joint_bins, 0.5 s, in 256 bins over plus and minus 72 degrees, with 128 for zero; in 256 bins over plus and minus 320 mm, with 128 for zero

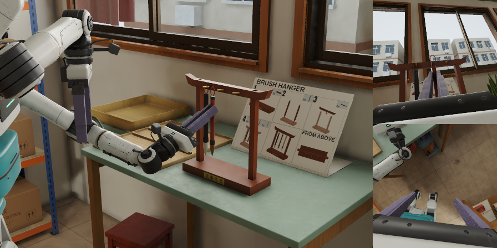R joints 124 37 -91 111 -57 98 -104, 351 -127 305, 0 0 -100, 0 -100 0, 128. L joints 52 7 -67 59 -71 -79 -78, 716 157 258, 78 40 47, 46 -89 -1, 12. Torso joints 379. Base. Camera 479 -1298 679, 10 95 -30, 99 -11 -1

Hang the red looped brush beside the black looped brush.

128 128 128 128 128 128 128 255 131 128 129 120 129 133 133 1 128 128 128 128
